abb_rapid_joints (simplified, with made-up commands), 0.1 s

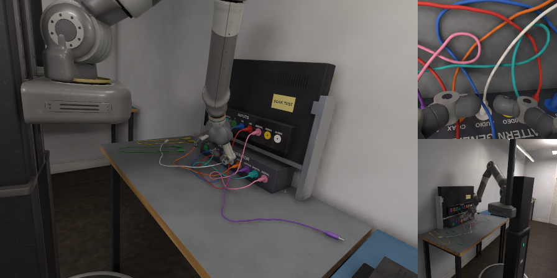R joints 21 45 27 131 21 -13 -122, 524 94 67, 31 24 -92, -24 96 17, 13, tips 0 -19 157, 30 124 157, 0 17 160, -30 125 157. Torso joints 851. Base. Camera 93 -637 391, 43 85 -28, 90 -42 11
MoveAbsJ [21.4,44.9,26.9,131.1,21.3,-12.9,-121.6], v10, fine, tool0;
g_MoveTo 13.0;
Set_thumb [0.0,-19.4,157.5];
Set_index [30.3,124.5,156.6];
Set_middle [0.0,16.9,160.3];
Set_ring [-30.3,124.6,157.0];
Set_torso [851.1];
Set_base [0.0,0.0,0.0];

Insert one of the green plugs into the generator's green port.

MoveAbsJ [21.2,37.7,27.1,136.6,22.2,-12.1,-120.7], v300, fine, tool0;
g_MoveTo 12.8;
Set_thumb [0.0,-19.9,157.4];
Set_index [30.3,124.6,156.5];
Set_middle [0.0,16.8,160.4];
Set_base [0.1,0.0,0.0];
